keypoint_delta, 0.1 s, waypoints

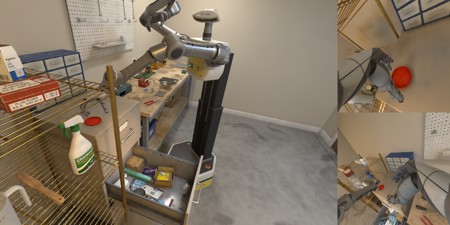R -88 52 1195, -6 64 -77, -100 1 9, 49, tips 13 18 134, 25 83 136, 7 84 135, -11 84 131. L -384 474 801, -6 100 4, 95 5 32, 91, tips 9 10 133, 21 -112 135, 6 -81 128, -12 -87 130. Camera 1578, 3 49 87, 100 -6 0

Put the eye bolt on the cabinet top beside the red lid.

R500500500496501501505501500t500500500i500500500m500500500r500499500 L500499501485501493512501504t500500501i496500499m500531462r501544459
